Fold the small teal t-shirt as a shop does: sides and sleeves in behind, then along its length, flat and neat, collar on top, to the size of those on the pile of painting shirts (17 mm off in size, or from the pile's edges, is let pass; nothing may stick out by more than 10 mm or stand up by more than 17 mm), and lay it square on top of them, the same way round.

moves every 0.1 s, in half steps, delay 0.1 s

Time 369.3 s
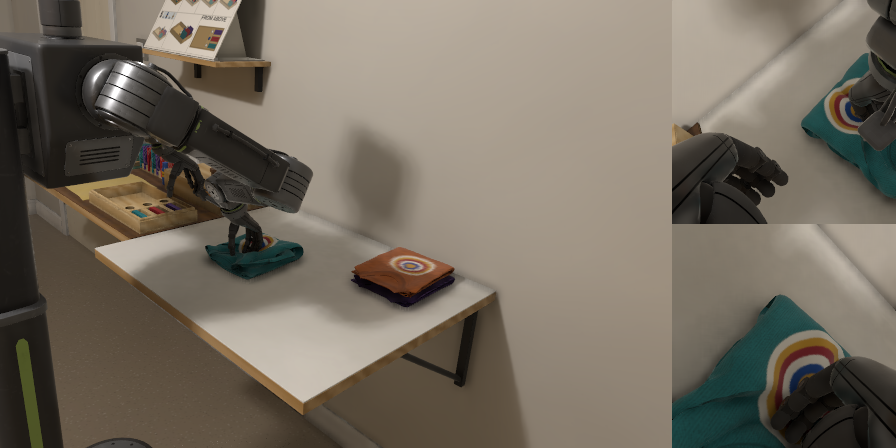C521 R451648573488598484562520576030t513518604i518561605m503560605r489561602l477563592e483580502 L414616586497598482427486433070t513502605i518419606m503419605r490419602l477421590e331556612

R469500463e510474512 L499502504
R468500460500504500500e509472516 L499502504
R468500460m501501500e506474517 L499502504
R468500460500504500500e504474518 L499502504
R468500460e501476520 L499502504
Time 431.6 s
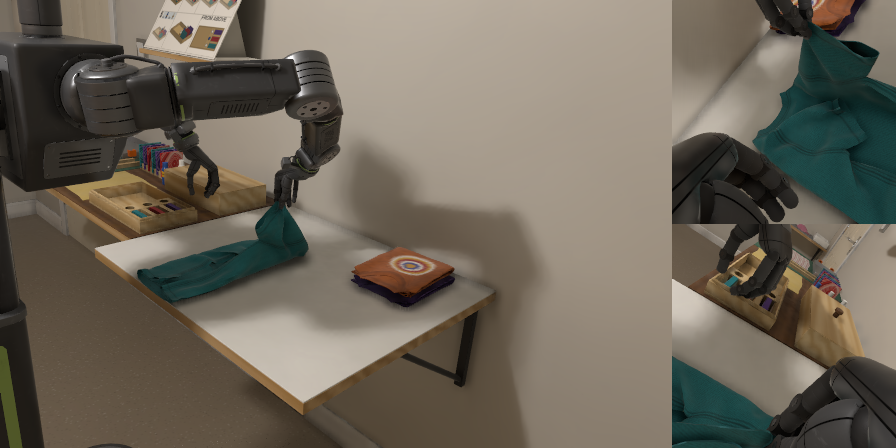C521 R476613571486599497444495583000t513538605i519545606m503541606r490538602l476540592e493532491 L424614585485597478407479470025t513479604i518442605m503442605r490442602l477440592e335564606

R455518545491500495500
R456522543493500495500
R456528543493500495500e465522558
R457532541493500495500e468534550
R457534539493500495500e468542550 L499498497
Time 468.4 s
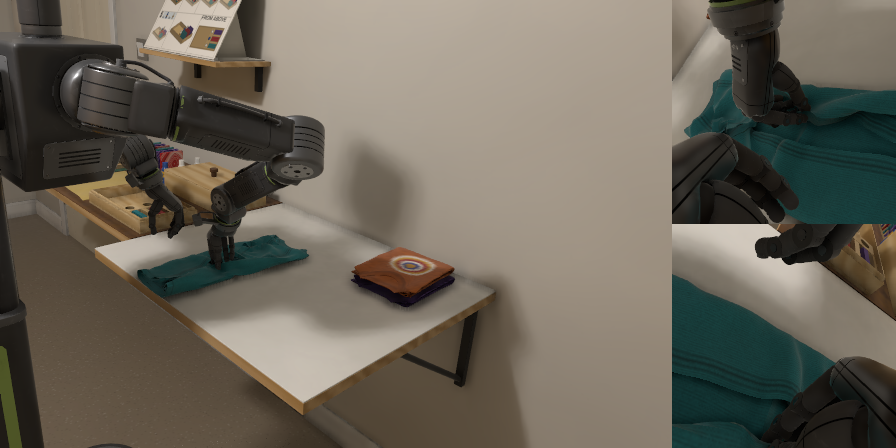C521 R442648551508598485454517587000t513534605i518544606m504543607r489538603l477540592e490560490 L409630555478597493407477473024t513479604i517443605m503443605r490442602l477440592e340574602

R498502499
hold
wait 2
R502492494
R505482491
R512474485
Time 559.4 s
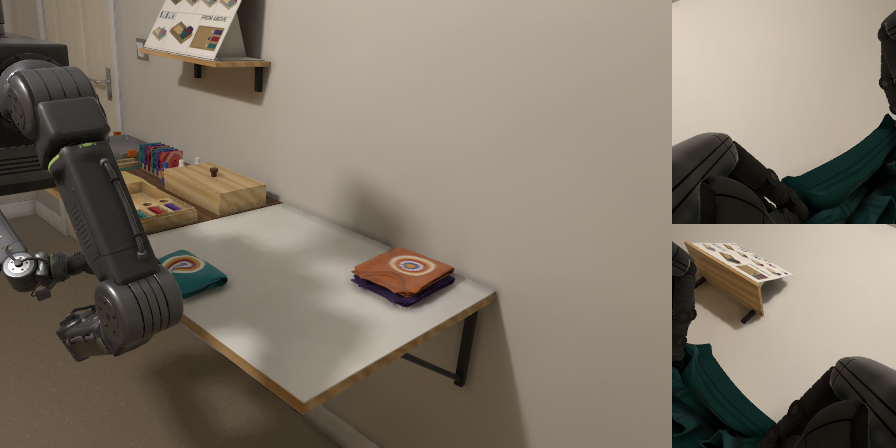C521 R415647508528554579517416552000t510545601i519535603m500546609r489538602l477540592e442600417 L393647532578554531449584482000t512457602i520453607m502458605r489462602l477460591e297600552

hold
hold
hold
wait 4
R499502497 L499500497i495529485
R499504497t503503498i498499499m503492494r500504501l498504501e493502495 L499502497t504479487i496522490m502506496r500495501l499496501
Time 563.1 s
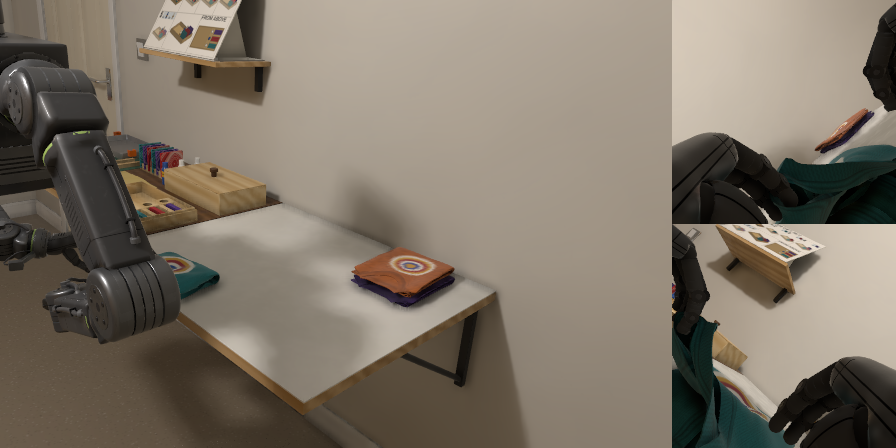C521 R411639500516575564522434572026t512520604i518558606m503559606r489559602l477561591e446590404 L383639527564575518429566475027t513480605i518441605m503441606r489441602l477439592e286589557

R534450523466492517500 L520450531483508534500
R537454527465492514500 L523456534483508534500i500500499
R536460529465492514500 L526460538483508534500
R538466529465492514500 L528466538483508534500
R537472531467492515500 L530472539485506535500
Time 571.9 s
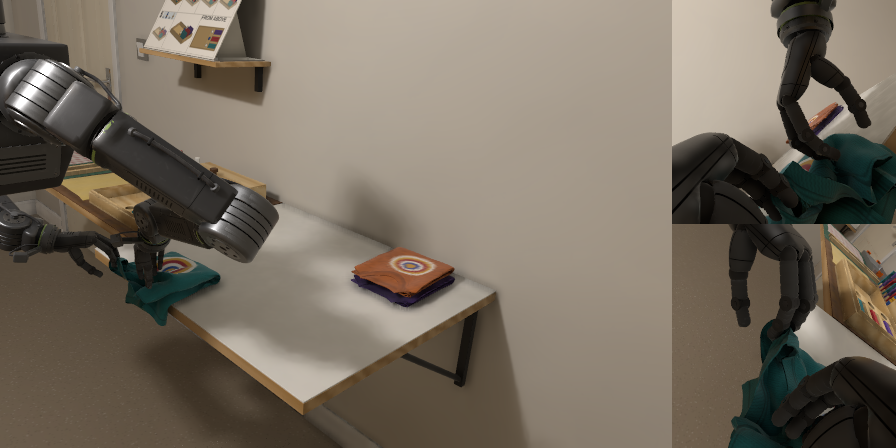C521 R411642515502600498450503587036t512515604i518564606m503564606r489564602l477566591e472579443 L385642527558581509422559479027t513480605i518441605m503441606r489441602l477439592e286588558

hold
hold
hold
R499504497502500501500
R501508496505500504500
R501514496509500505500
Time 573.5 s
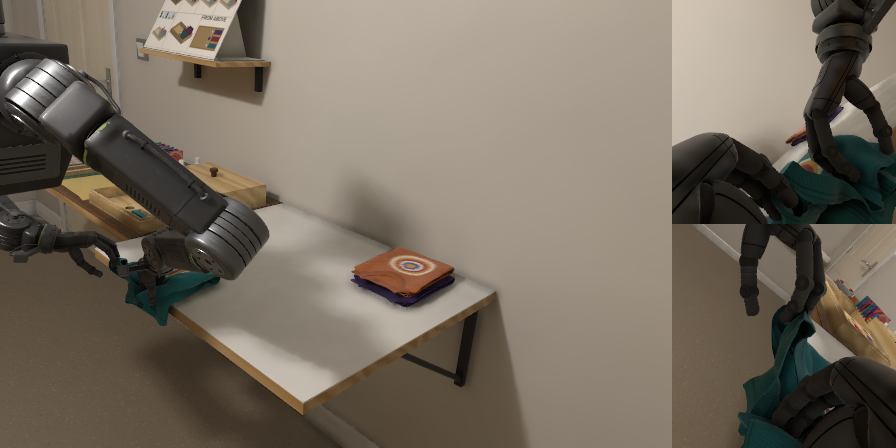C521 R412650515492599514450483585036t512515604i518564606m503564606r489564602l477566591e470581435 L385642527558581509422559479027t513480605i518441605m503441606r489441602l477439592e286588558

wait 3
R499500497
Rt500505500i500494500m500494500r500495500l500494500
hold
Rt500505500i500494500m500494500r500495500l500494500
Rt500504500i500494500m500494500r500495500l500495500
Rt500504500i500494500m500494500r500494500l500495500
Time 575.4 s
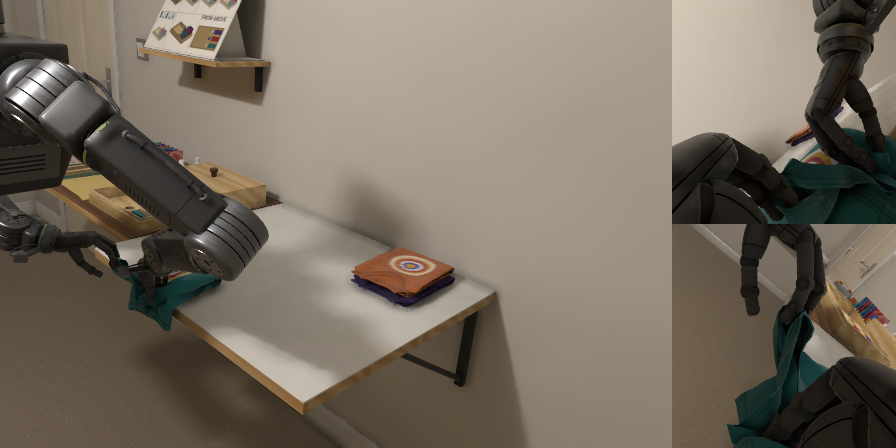C521 R412650515491599515450483585004t513528606i518544606m503543607r489544603l476545592e469582434 L385642527558581509422559479027t513480605i518441605m503441606r489441602l477439592e286588558

Rt501518494i498493497m501494497
Rt502526490i498488495m501492496
Rt503527489i499486495m501492496
Li500501501
hold
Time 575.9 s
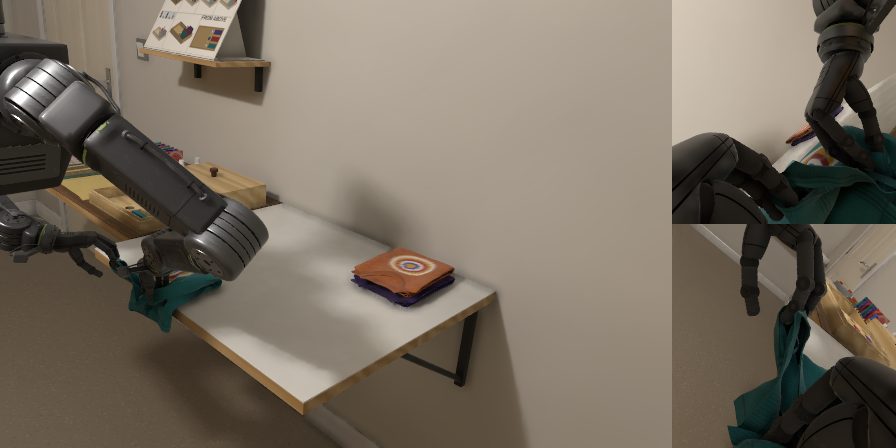C521 R412650514492599515450483585002t513529606i517544606m503543607r489539602l476540592e469582434 L385642527558581509422559479027t513480605i518441605m503441606r489441602l477439592e286588558

Rt503527489m501491495
hold
hold
Li500500499
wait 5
Li499500500
hold
hold
hold
Lm500500499
hold
Li501500500
hold
hold
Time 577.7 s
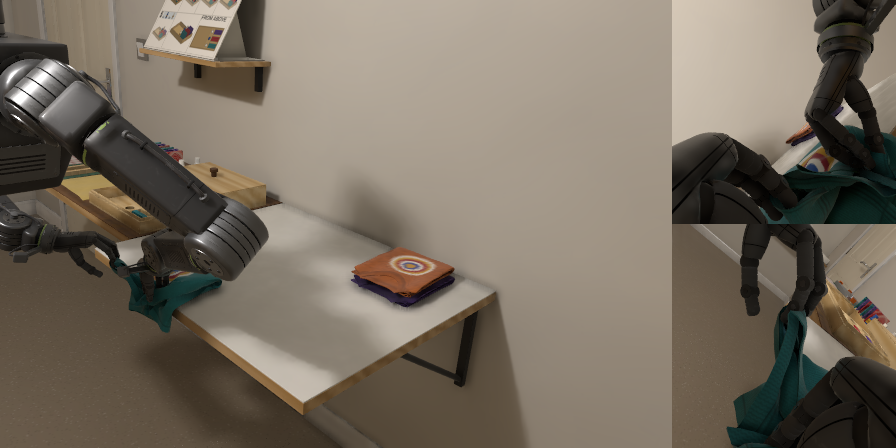C521 R412650514492599515450483585001t512529606i515542605m503542607r489539602l476540592e469582434 L385642527558581509422559479026t513480605i518441605m503441605r489441602l477439592e286588558

hold
R501498498504500501500 L500500500500504500500
R501496496507500505500 L499500502500510500500
R502492494511500506500 L500502504501514498500
R503490493512500507500 L500502504501518498500
R503490493514500508500 L500504506501520498500
R503488493515500510500 L500504506501524498500
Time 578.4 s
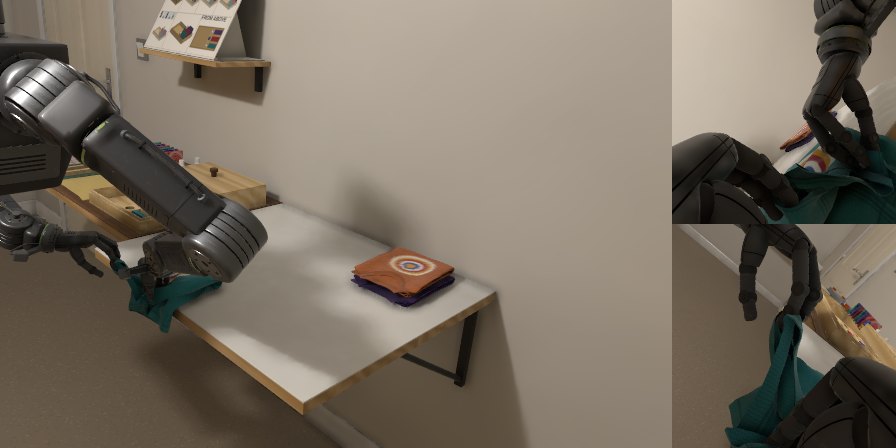C521 R412649514489598519451478584001t512529606i515542605m503542607r489539602l476540592e469581432 L385643528559580505421559484026t513480605i518441605m503441605r489441602l477439592e286587560

R501488492519500512500 L502504507501526498500
R502486490521500512500 L501504509501528498500
R503488486521500512500 L501506509501530498500
R503488486521502512500 L499506508501532496500
R504490484523502513500 L498506510500532496500
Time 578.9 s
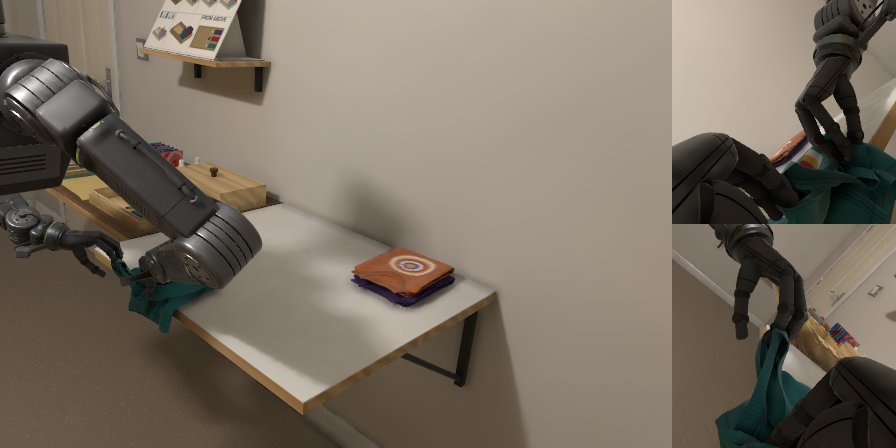C521 R413646513482594531453465581001t512529606i515542605m503542607r489539602l476540592e468581425 L386643529560580495420560498026t513480605i518441605m503441605r489441602l477439592e287583565

R503492486523502513500 L500506511500532496500
R503492486525502514500 L500506511499532497500
R501494485523502513500 L500506511501530498500
R501496485523504513500 L498506510501530498500
R501496485521504512500 L498506510501528498500
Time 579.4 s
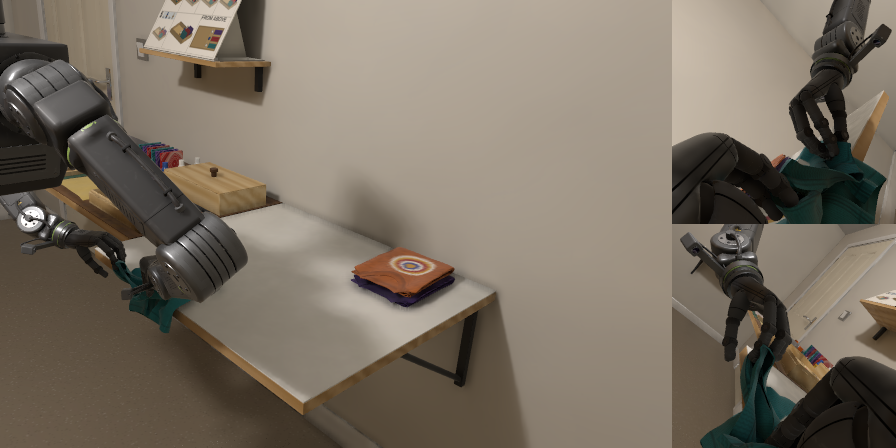C521 R413645511475586544457449575001t512529606i515543605m503542607r489539602l476540592e464582418 L386645531560578482423563515026t513480605i518441605m503441605r489441602l477439592e291579572

R501498485522504510500 L499504508499526497500e541480539
R500498487520502510500 L500504506499522497500e542482537
R502500490516502508500 L500502506498520499500
R501498492512502507500 L500502506500518500500
R500498494509502505500
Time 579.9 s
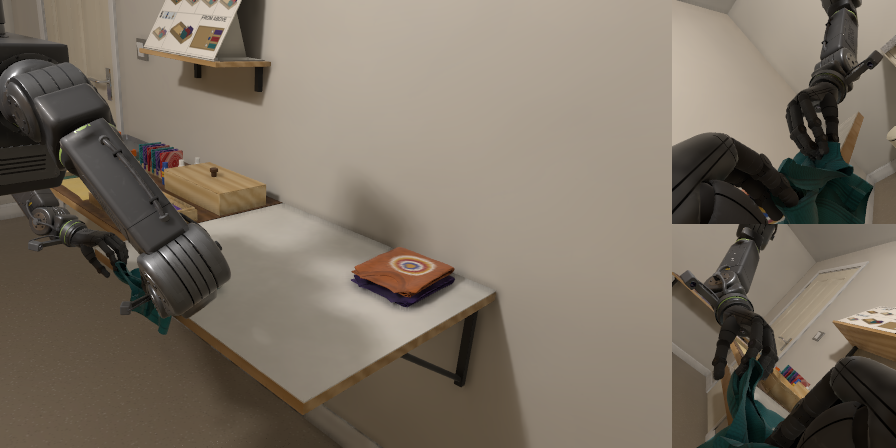C521 R413644509470577556463436568001t512529606i515543605m503542607r489539602l476540592e459584413 L386646532558577472428564527026t513480605i518441605m503441605r489441602l477439592e299576579

R498498495506502502500
L498500499
hold
hold
hold
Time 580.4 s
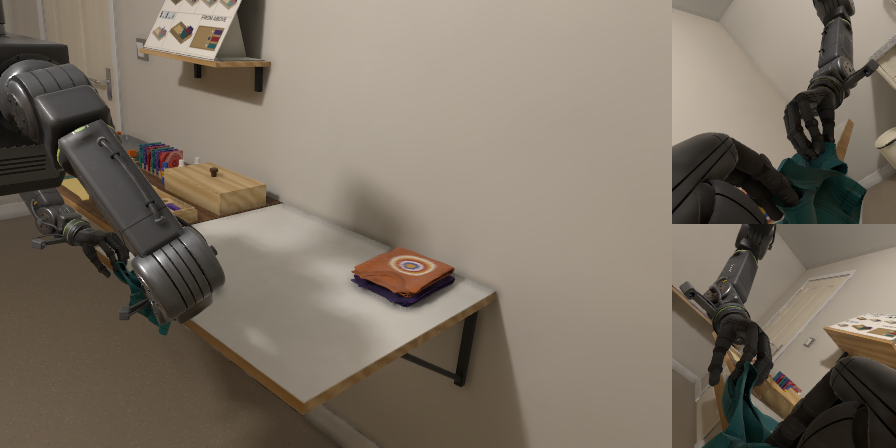C521 R414644509469574559465433566001t512529606i515543605m503542607r489539602l476540592e458585412 L386646533556577469429564531026t513480605i518441605m503441605r489441602l477439592e301575581

Lt500501500i500499500m500501500
Lt500507501i499491502m500508495r500504498l500501500
Lt500518501i497480501m501519481r501518487l502512496
Lt500525500i496475499m502519469r502523473l505526483
Lt500523498i496480497m501511469r502519462l505526468
Lm501504481r501507468l501514466
Lm500502492r500501485l501502480
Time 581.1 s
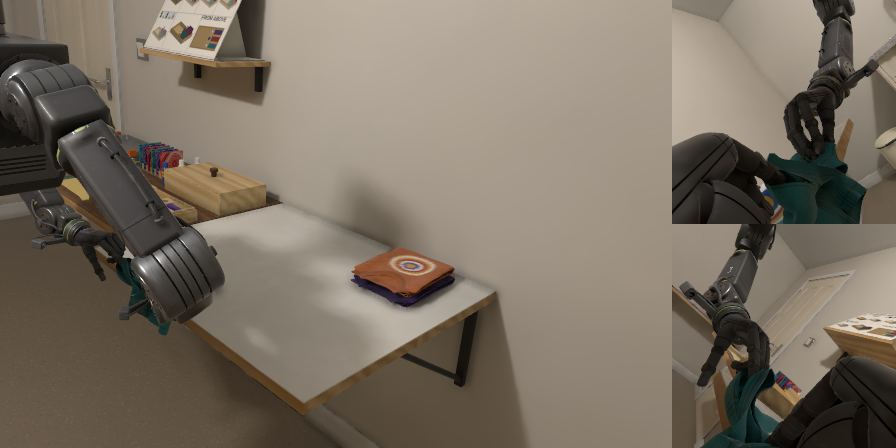C521 R414644509469574559465433566001t512529606i515543605m503542607r489539602l476540592e458585412 L386646533556577469429564531054t513505605i514415605m505462574r491466574l481465574e301575581

Lm500501495r500500495l501499490
Lm500500496r500500497
Lr500500498l500499498
Ll500500499
hold
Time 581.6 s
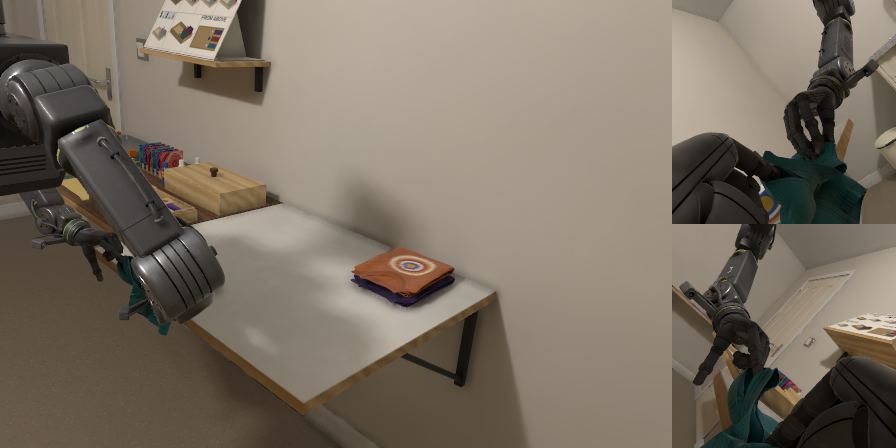C521 R414644509469574559465433566001t512529606i515543605m503542607r489539602l476540592e458585412 L386646533556577469429564531060t513511603i513411604m505464563r491467556l482467550e301575581

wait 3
L495492502t500490501i500505501
L489486507500498500500t500484501i500511501e493482506
L483478511501496503500t500485501i500512501e486474508
L481476512500496504500t500488500i500509499
L479472511502494505500i500509499
L479472511502492507500t500494500i500505500
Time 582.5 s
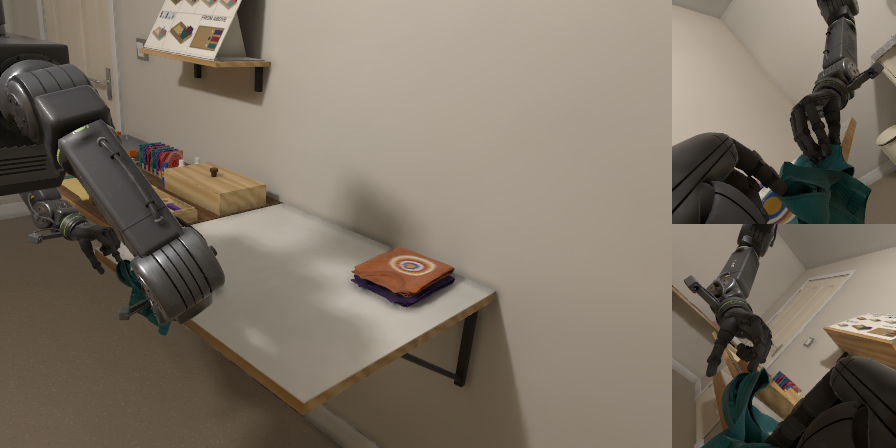C521 R413644509469574559465433566001t512529606i515543605m503542607r489539602l476540592e458585412 L383643534555578471428562530034t513492605i513426605m505464563r491467556l482467550e299571582

L482472508501486509500t500496500i500506500
L487474506500482511500t500497500i500505500r500499499
L493474502500478511500t501484498i501517498m500500498r500500498l501500498
L498476495501476513500t500499500i500502500m500499500r500499500l501500500
L504478491501472515500i499497500m500500501
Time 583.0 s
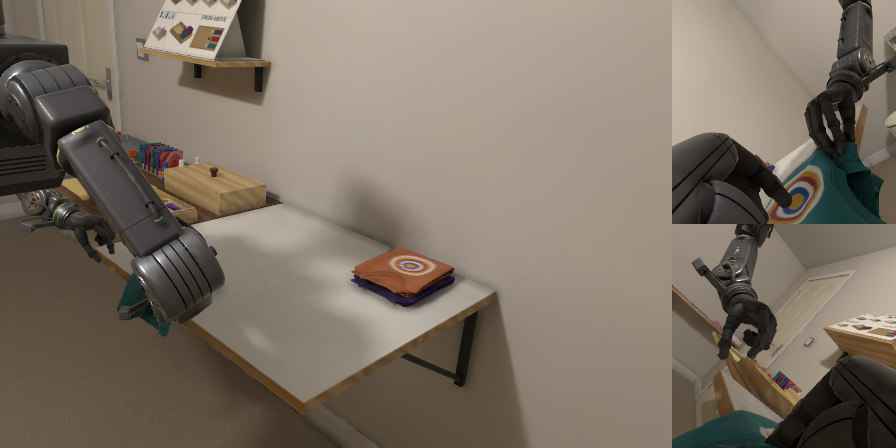C521 R413644509469574559465433566001t512529606i515543605m503542607r489539602l476540592e458585412 L381638536553582477421557522015t513480604i514441605m505464561r492466555l482467549e292567580

L507478488500470517500t499507501m500500501r500500501l500500501
L510480485498468516500
L512482481498468516500
L513486482498468516500t500501500
L515488482497468518500
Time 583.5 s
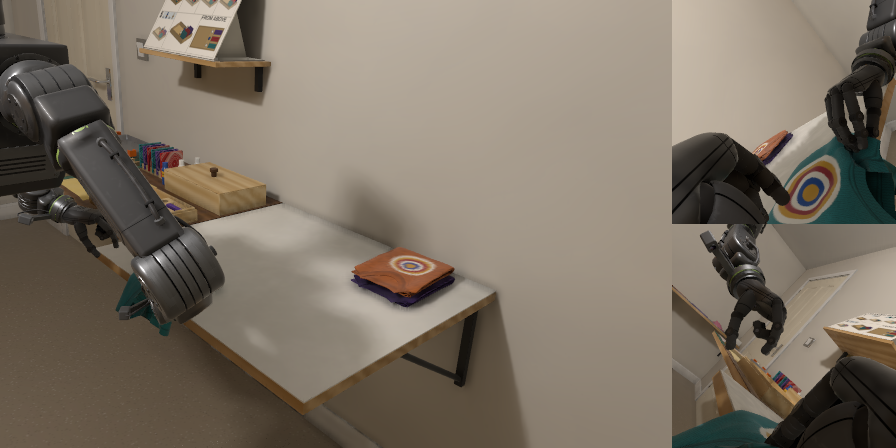C521 R413644509469574559465433566001t512529606i515543605m503542607r489539602l476540592e458585412 L383634534548587487413549505025t512487605i512435605m505463563r492466556l482467550e288568576

L516490485498468516500
L516490485496470516500
L516490485497472514500
L516490485497474514500
L518490487498476512500
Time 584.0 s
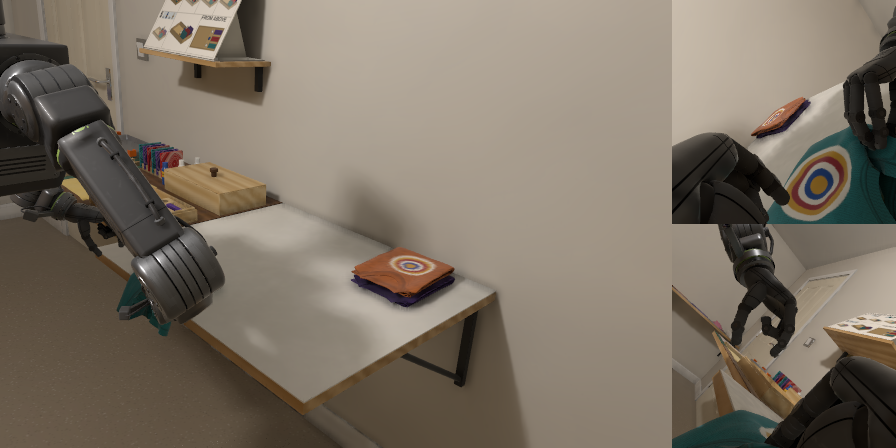C521 R414644509469574559465433566001t512529606i515543605m503542607r489539602l476540592e458585412 L386632532541591494409540485025t512487605i512435605m505463562r492466556l482467550e292574576

L516490487496478509500
L515490489496480509500
L514492490497480507500
L512492492497482507500
L510494491498486506500
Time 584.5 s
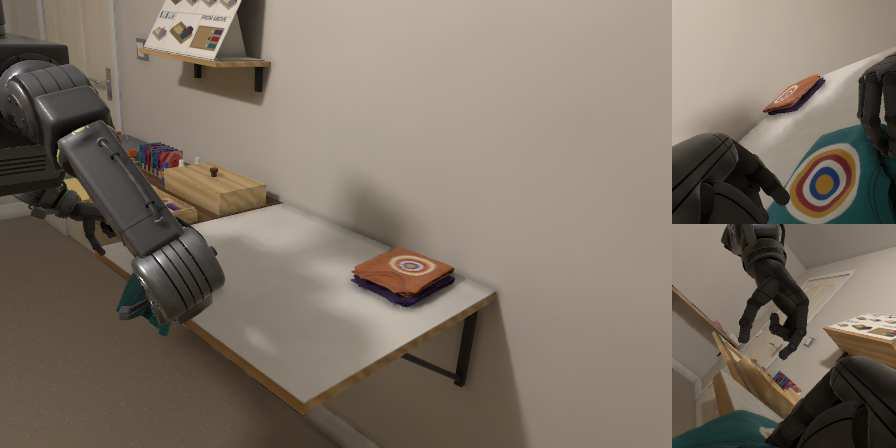C521 R414644509469574559465433566001t512529606i515543605m503542607r489539602l476540592e458585412 L389630530535593497410533471025t512487605i512435605m505463562r492466556l482467550e297581575

L505496493499490504500
hold
L501498498
hold
hold
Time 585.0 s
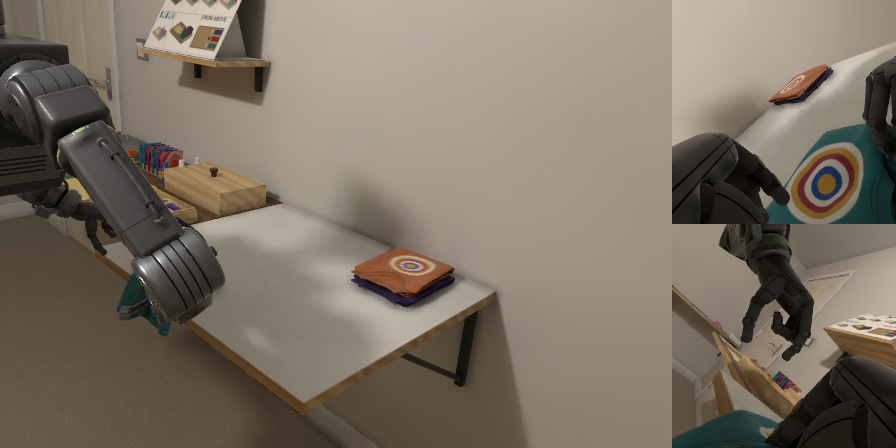C521 R414644509469574559465433566001t512529606i515543605m503542607r489539602l476540592e458585412 L390630529533594498411531466025t512487605i512435605m505463562r492466556l482467550e300584573

hold
Lt500501500i500498501
Lt500506501i501492502m500499510r500501504l500500501
Lt500514501i503485501m499492527r499499521l501502512
Lt500519499i504484499m498468539r497477542l499492532
Lt501517497i504485497m499450530r498454541l495464538
Lm500463515r499447522l493447523
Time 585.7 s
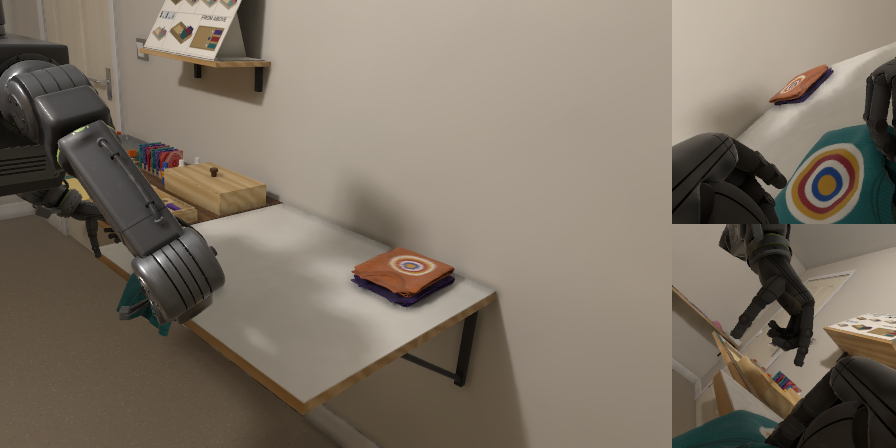C521 R414644509469574559465433566001t512529606i515543605m503542607r489539602l476540592e458585412 L391630529534594498411531466059t512503605i516418606m503445599r490457591l482466575e300585573

Lt500505499m500479501r500470505
Lm500490499r500485498l500480495
Lr500493498l501493496
Lr500495499l500494497
L501500498499502502500t500495501i500510501m500508500r500505500l500507503
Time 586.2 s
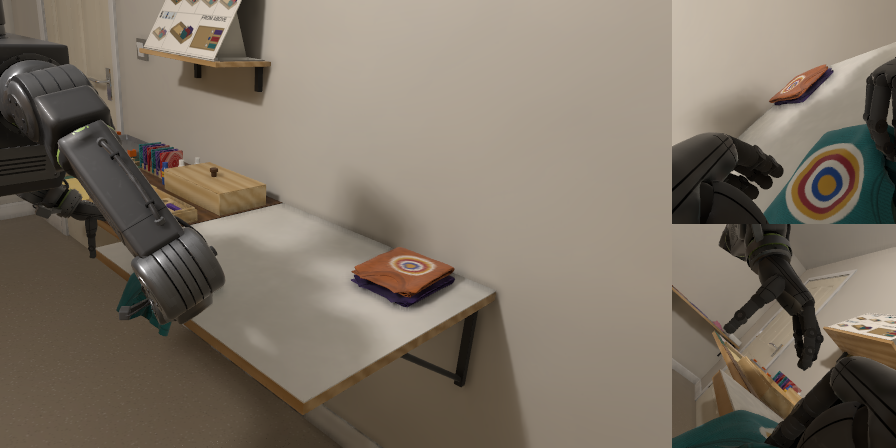C521 R414644509469574559465433566001t512529606i515543605m503542607r489539602l476540592e458585412 L391630529534594498411531466081t512511603i517411604m503411605r489411602l477416588e300585573

L504500500502504505500t500489501i500516501m500512500r500512500l500511504
L508502501503506508500t500485501i500515501m500512500r500511500l500509504
L513502500507508511500t500487500i500513500m500512500r500511500l500509501
L516502502506510513500t500488500i500513500m500512500r500512500l500512500
L518504503507512515500t500487500i500512500m500512500r500511500l500511500
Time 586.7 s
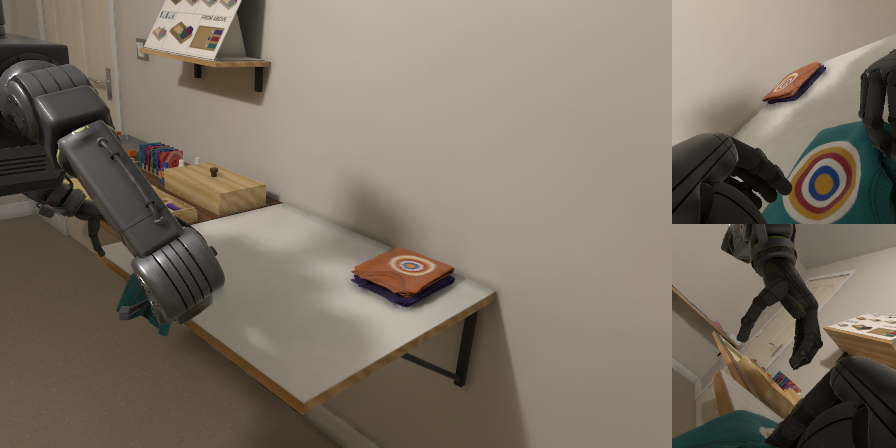C521 R414644509469574559465433566001t512529606i515543605m503542607r489539602l476540592e458585412 L392630529529596499409528469053t513494604i517431605m503427605r489426602l477429592e302585574

L522504504506512517500t500488500i500505500m500512500r500512500l500504500
L524506505506512519500t500491500i500504500m500505500r500505500l500504500
L527506508506510519500t500497500m500505500r500506500
L529508509506510519500t500501500i501500500m500501500
L532508512505510521500t501493498i500504499m500503499
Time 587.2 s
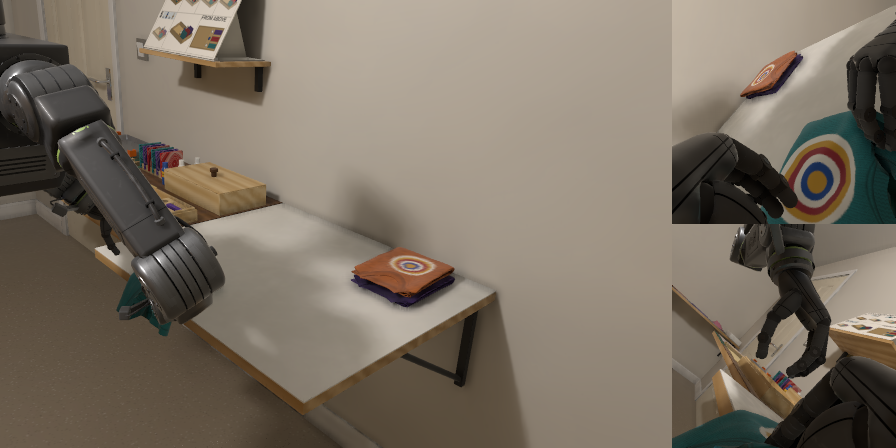C521 R414644509469574559465433566001t512529606i515543605m503542607r489539602l476540592e458585412 L396632531518598501404518477028t513481605i517441605m504440605r489439602l477439592e310586577

L534510513503508520500t500498500i500501500m500501500
L535512515500506522500t500494499i500503500m500502500r500501500
L537514516497502520500t501488497i500506499m500504499
L536516518497500518500t500502500i500499500m500500501e553494512
L534520517496500518500m500499501
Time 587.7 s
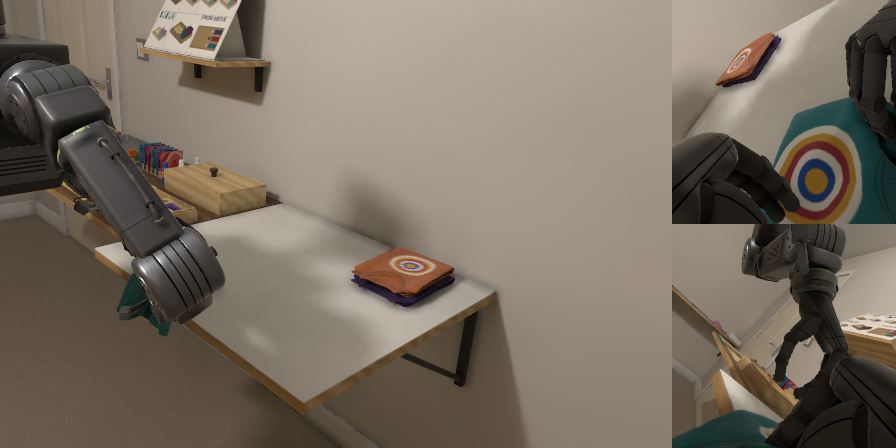C521 R414644509469574559465433566001t512529606i515543605m503542607r489539602l476540592e458585412 L403634534504600501402504482014t513472602i518446604m504444604r490441602l477440592e320586579

L529524515496498516500t499508502i500496501
R498500499 L525526512497498514500
L520528510498498512500
L515530506498500510500
L510530502497500507500
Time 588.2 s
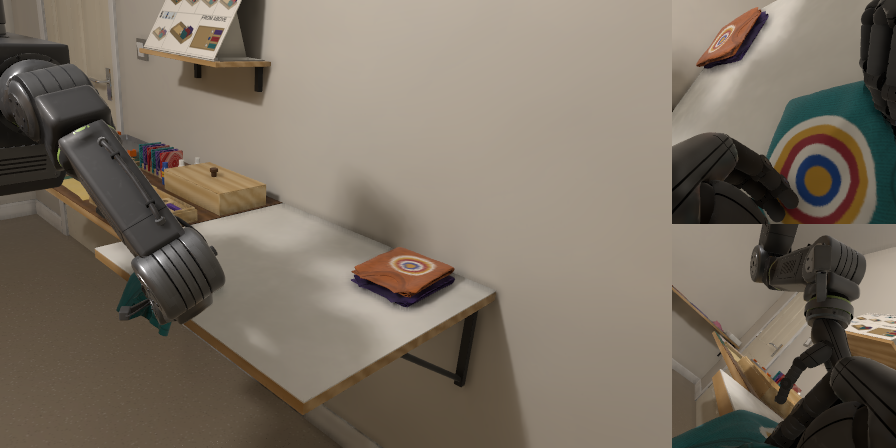C521 R414644509469574559465433566001t512529606i515543605m503542607r489539602l476540592e458585412 L408639536494600499402494481025t513480604i518442605m504442606r490442602l477440592e328586580

L506528500498500506500
L503524499499500504500
L501522498
L498520499
L498520499
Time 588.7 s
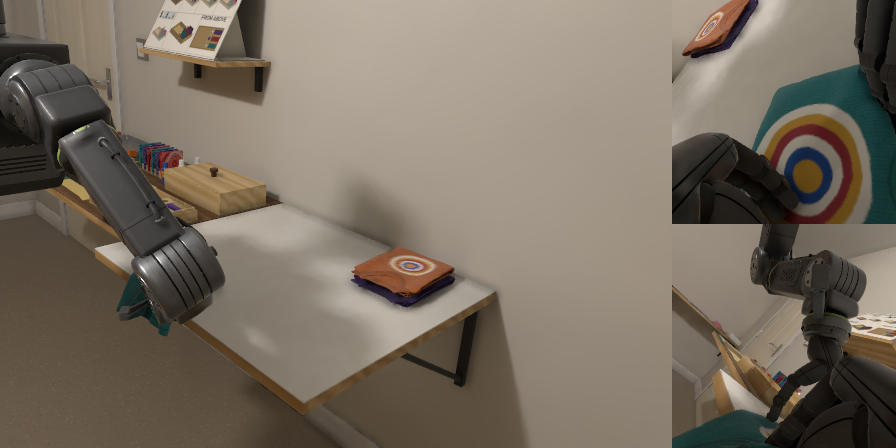C521 R414644509469574559465433566001t512529606i515543605m503542607r489539602l476540592e458585412 L409645536490599498402490481025t513480604i518442605m504442606r490442602l477440592e331588579

L498520499
L498518499
L498514499
hold
R500500500 L499506502
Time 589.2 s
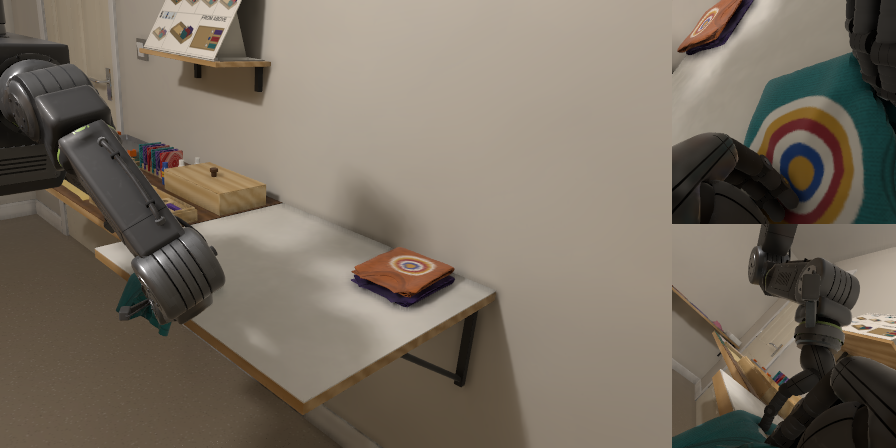C521 R414644509469574559465433566001t512529606i515543605m503542607r489539602l476540592e458585412 L409648536490599498402490481025t512480604i518442605m504442606r490442602l477440592e331589578

R501498503 L500502504
R504498506 L505502508m500499500
R506498507 L508500512
R510498508498500499500 L510500512
R511498511 L511500515
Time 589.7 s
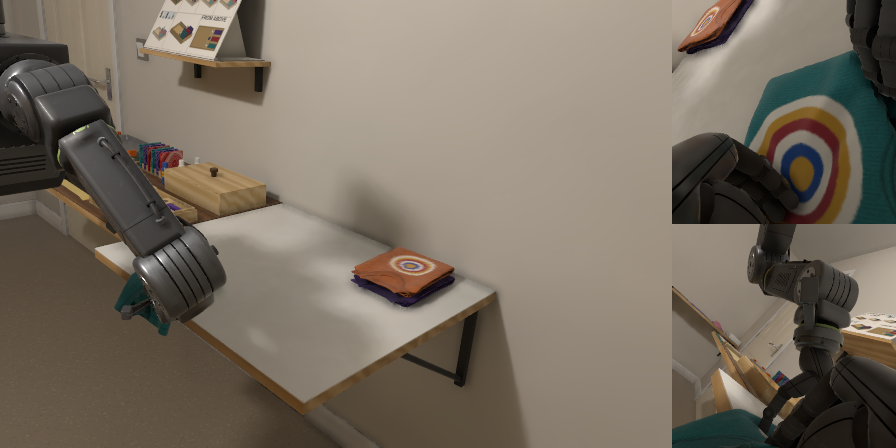C521 R414644509469574559465433566001t512529606i515543605m503542607r489539602l476540592e458585412 L410648538490599498402490481025t512480605i518443605m504443605r490442602l477440592e331589578

R511498511 L513500516
R511498511498500499500 L514500518i500499500e514490508
R511498511 L514500518m499498500
R513498511498500499500 L514500518
R511498511 L514500518
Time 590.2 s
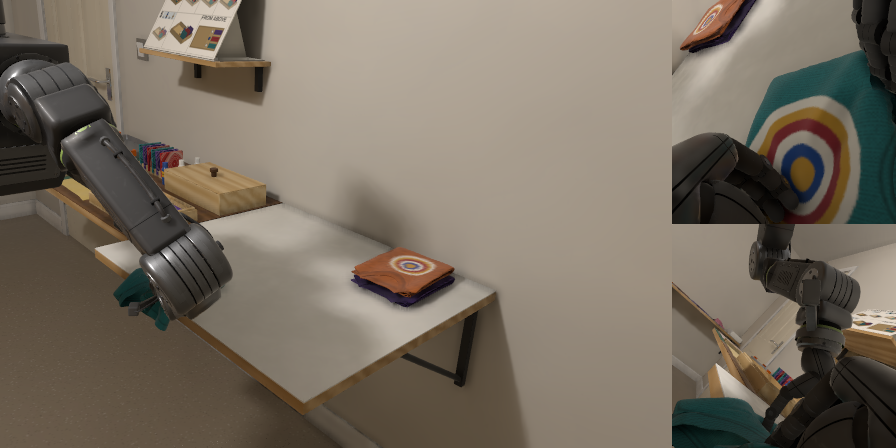C521 R417644511469575558465434566001t512529606i515543605m503542607r489539602l476540592e460584414 L413648541490599498402490481025t512480605i518443605m503442605r490442602l477440592e333587579

R511498511498500499500 L514500518
R511498511 L513500516i500498500
R509498510499500497500 L513500516m500498501
R510498508 L512500513
R508498507 L510500512
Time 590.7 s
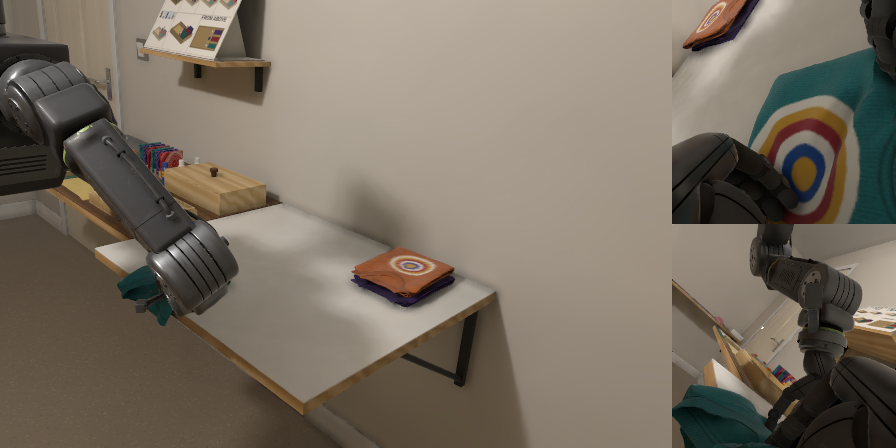C521 R419643514469576557464435567001t512529606i515543605m503542607r489539602l476540592e461584416 L416648544490599498402490481026t512480604i518442605m503442605r490442602l477440592e334586580

R507498505498500499500 L507500509i500499501m501499501
hold
hold
hold
R498500499
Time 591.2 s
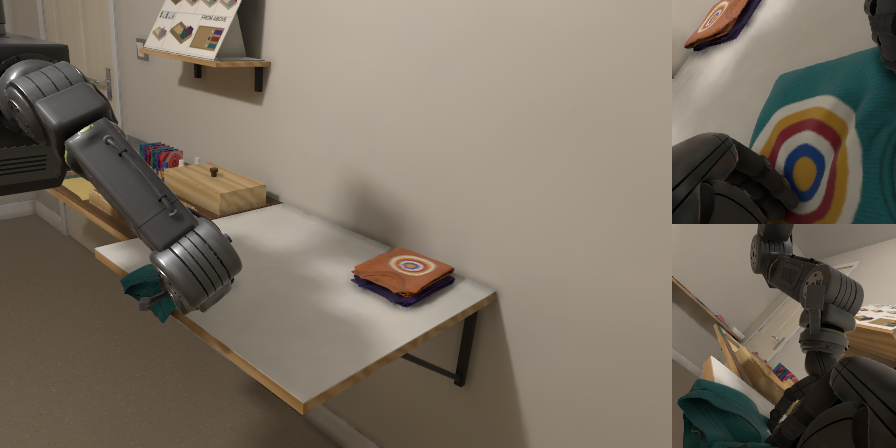C521 R421643514470577557464436568001t512529606i515543605m503542607r489539602l476540592e462583417 L417648546490599498402490481025t512480604i518442606m504442605r490442602l477440592e335586580

Li500499500
hold
Lm499498501
hold
Lm499499500
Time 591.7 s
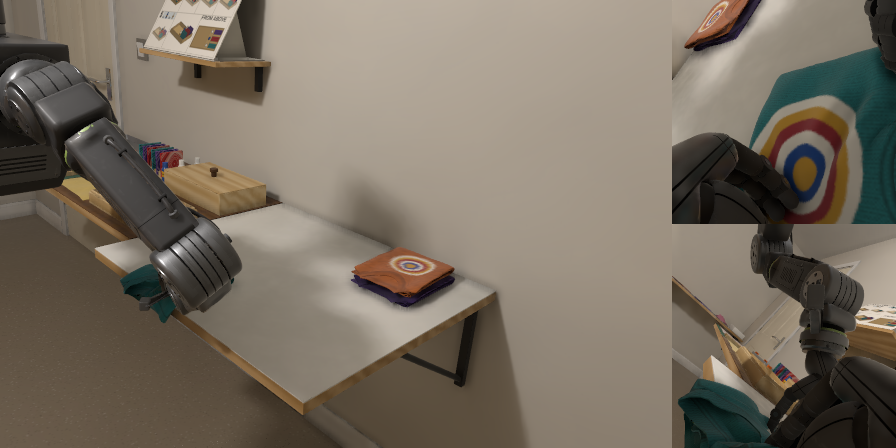C521 R421643514470577557464436568001t512529606i515543605m503542607r489539602l476540592e462583417 L417648546490600498402490481026t512480604i518442606m503442606r490442602l477440592e335586580

Li500499500
hold
hold
hold
L497490501t500502500i500497500m500496501r500497500l500498500
L497478501t500505500i500493500m500492501r500494500l500495500
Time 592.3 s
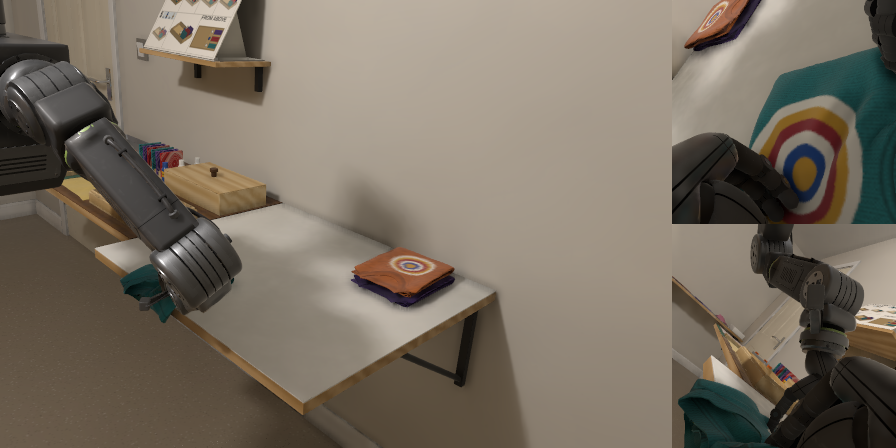C521 R421643514470577557464436568001t512529606i515543605m503542607r489539602l476540592e462583417 L417648546490599498402490481026t512480604i518442605m503442605r490442602l477440592e335586580

L496464500503500499500i500492499m500492500l500495500
L494458500i500496500m500494500
L490454498501500496500i500500501m500500499
L487452500500500494500i500502501m500502500
L482454497500500489500i500502500
